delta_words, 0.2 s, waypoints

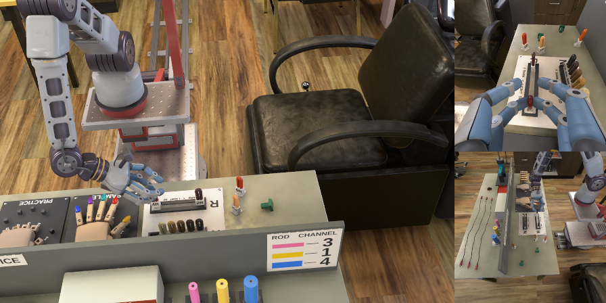R -248 996 897, 77 63 11, 16 -1 -99, 24, tips 18 -20 147, 18 20 146, -18 9 144, -18 -10 144. Camera 1077, -4 69 72, 100 5 0

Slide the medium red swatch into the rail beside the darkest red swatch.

R down 2 tipaway 0 open 1t500500500i500500500m500491496r500509496
